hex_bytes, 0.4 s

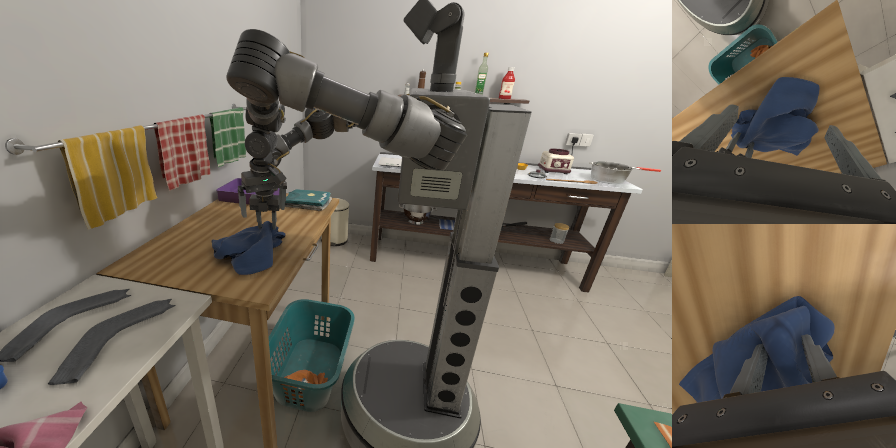R -256 550 1154, 0 100 0, 100 0 -4, 45. L -212 384 923, -7 99 12, -85 1 -53, 110. Base. Camera 714, 1 42 91, 100 -2 0

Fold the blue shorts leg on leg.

7FF801802800800800C65800800800800800800000800800800
